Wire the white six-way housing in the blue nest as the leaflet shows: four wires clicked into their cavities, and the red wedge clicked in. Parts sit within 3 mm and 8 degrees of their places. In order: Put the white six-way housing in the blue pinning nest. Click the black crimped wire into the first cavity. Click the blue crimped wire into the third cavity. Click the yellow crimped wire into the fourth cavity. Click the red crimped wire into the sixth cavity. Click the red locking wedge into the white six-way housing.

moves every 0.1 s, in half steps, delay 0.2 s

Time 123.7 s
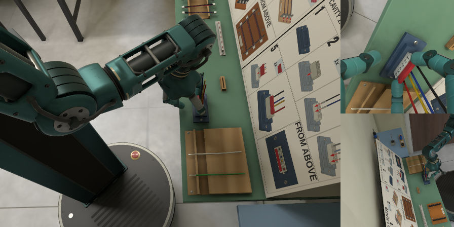C561 R506646338531595501595469502050t500463652i527515651m473516651e453576300

R497498499i502501501m498501501
R497488499501502497500i503502501m497502501
R499480498500504493500t500503500i500500502m500500502
R502484499t500508500i495497501m505497501
Rt500512500i491495501m509495501
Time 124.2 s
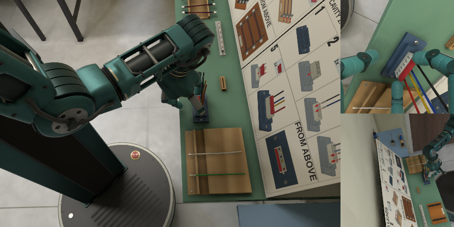C561 R506645338533595501595467501054t500463652i530517651m470517651e451577299

R503498501t500512500i490494500m510494500
R503498501t500503500i498499500m502499500
R504498499t500509497i488493495m512493495
R504498499t500502500i498499500m502499500
R503498501t500504501i497498501m503498501
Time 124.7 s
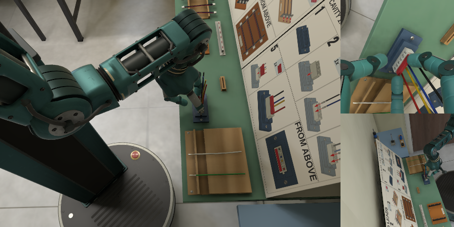C561 R506643338534594500594466501033t500475652i521512652m478513652e451577299

R503498501t500503499i497498499m504498499
R503498501t500517492i480488488m521488488
Rt500504498i496498498m504498498
Rt500507498i491495496m509495496
Rt500491505i510506506m489506506
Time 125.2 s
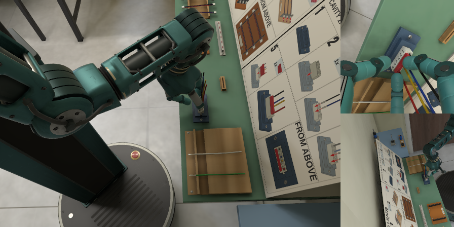C561 R507643338534594500594466501003t500488648i508504646m493504647e451576299

hold
hold
R500502500t500497501
R500506500
R500510500
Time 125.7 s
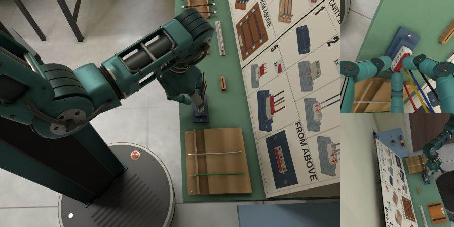C561 R507643338534594500594466501021t500481652i516509652m484509652e451576299

R500512500
R500518500
R502522499i501501501m500500501
R502522499i501501502
R502520499m500500502
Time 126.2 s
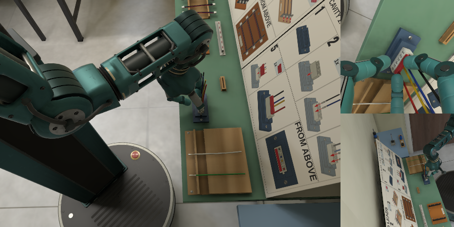C561 R507644338535594501594465500023t500480652i516509651m483510651e452576299

hold
Ri502501503
R502520499m500500502
R499510498
R496500498t500496500i506504503m497502502
R487490499t500491500i512507502m491505502
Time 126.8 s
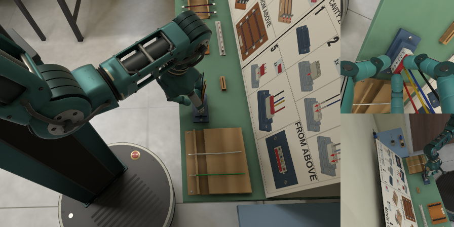C561 R507644338535593501593465500022t500480652i516509652m483510652e451577299

R476480500500500500500t500487500i518510501m485508501
R464470498500500493500i511506499m490506499
R457466498500500490500i504502498m495503498
R458466499499500488500i499499499
R461468500499498488500
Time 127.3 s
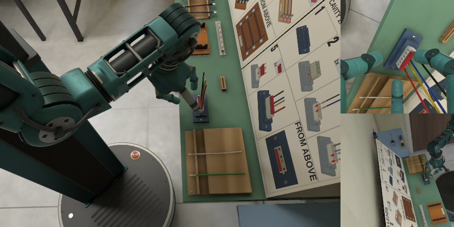C561 R500638338538592501592462501052t500467652i531518653m471517653e444578295

R464468500500498490500i499499500
R466470499500500490500
R477482499
R492494498501500497500
hold
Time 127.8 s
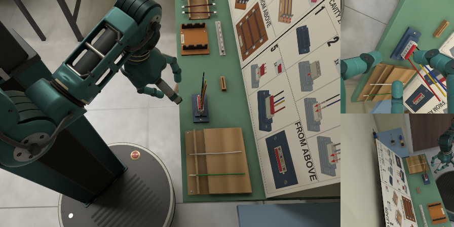C561 R491630338547588501588453501051t500467652i529517653m471517652e437579289

hold
hold
hold
hold
hold
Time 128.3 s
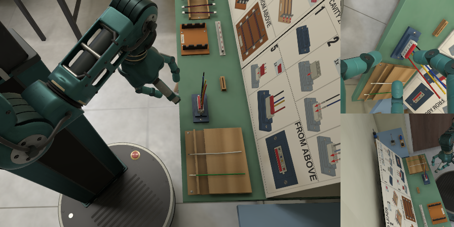C561 R491630338547588501588453501051t500467652i529517653m471517652e436579288

hold
hold
hold
hold
hold
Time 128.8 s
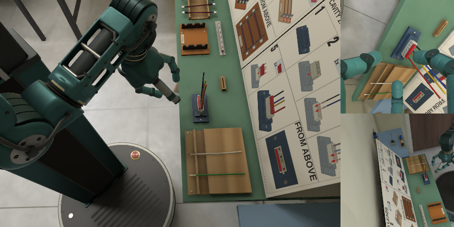C561 R491630338547588501588453501051t500467652i529517653m471517652e436579288

hold
hold
hold
hold
hold
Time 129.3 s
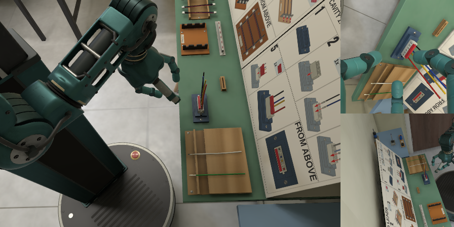C561 R491630338547588501588453501051t500467652i529517653m471517652e436579288

done
